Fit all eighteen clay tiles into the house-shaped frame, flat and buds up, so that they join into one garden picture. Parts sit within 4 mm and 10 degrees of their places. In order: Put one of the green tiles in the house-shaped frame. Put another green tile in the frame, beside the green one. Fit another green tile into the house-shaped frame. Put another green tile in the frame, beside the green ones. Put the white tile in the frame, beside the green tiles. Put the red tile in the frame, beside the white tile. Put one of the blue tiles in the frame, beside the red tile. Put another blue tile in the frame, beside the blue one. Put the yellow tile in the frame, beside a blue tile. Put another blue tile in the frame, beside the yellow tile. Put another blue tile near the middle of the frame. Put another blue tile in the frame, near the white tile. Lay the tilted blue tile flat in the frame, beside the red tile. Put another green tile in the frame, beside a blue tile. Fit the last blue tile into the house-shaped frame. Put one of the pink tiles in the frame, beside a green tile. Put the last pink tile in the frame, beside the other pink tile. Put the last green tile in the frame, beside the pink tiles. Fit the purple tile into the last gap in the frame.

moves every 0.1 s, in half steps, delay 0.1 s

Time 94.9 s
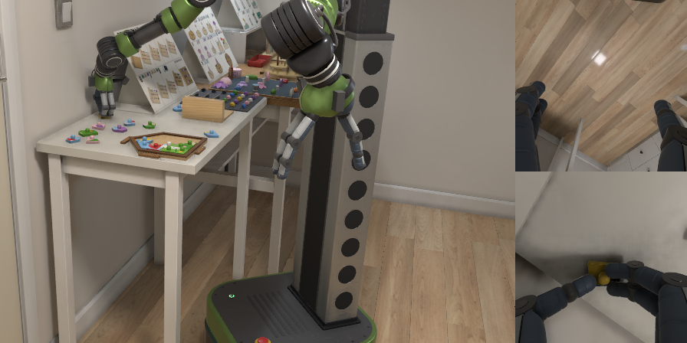C520 R381645746497600504555505416009t500486629i512513630m488513630e461539729 L530587490500600500592500539126t500575645i512426647m488426647e532526568

hold
Rt500504500i500495500m500495500
Rt500504501m500496501
Rt500504501m500496501
Rt500504500i500501500m500495500
Rt500501499i500499499m500499499
R502502501i500498499
Ri500498499
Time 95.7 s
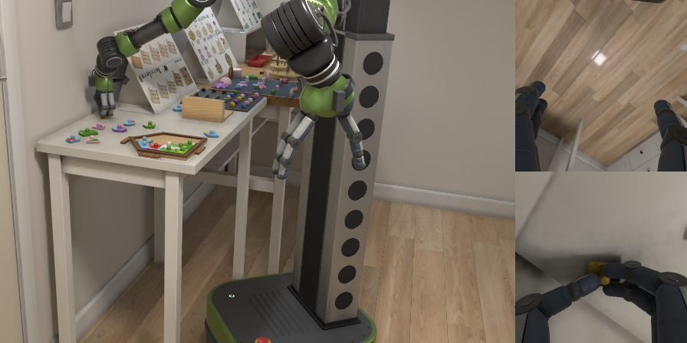C520 R381645746497600504555505416002t500490629i512510631m488508631e461539729 L531587490500600500592500539126t500575645i512426647m488426647e532526568

hold
R502498501
R502494501
R502488501
R502482501
R503482502
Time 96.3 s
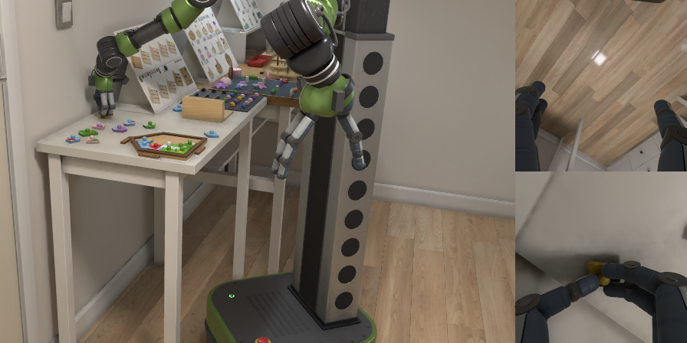C520 R381644746497600504555505416002t500490629i512509630m488509630e462539729 L530587490500600500592500539126t500575645i512426647m488426647e532526568

hold
hold
hold
hold
R500488503
R503474500
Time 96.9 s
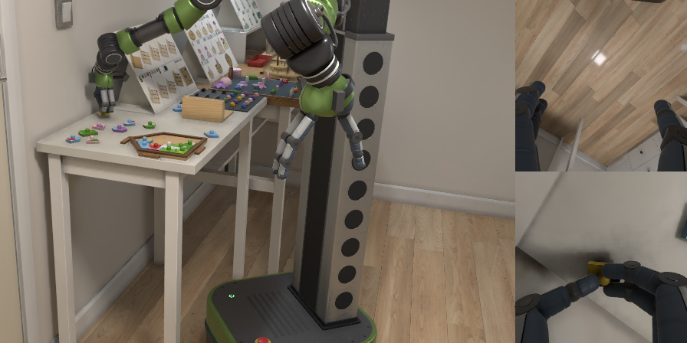C520 R381642746497600504555505416002t500490629i512509630m488509630e465540729 L530587490500600500592500539126t500575645i512426647m488426647e532526568

R512464487500510500500
R527460467500524500500
R546464442500542500500
R558468421500556500500
R568478409500566500500
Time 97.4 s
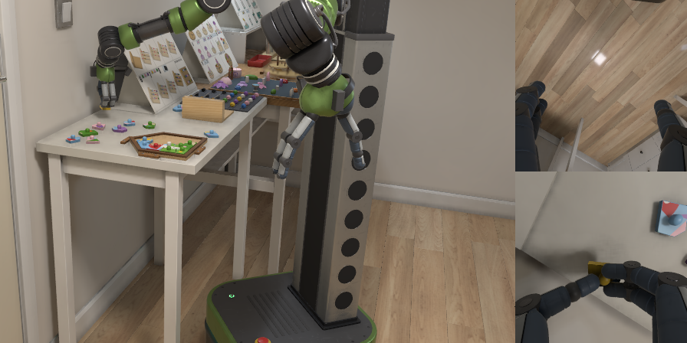C520 R384636741497600504544505411002t500490629i512509630m488509630e471543727 L530586491500600500592500539126t500575645i512426647m488426647e532526568

R573484402500572500500
R575490399500574500500
R575492399501574498500
R575498399500574497500
R575500399500574497500
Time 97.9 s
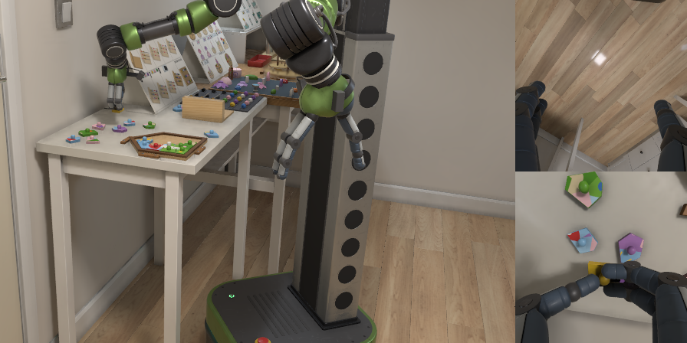C520 R399632720499600506495506400002t500490629i512509630m488509630e476544721 L530587490500600500592500539126t500575645i512426647m488426647e532526568

R576504397500574497500
R575508399500574497500
R573512405500570497500
R567518413498566496500
R555522429498554496500
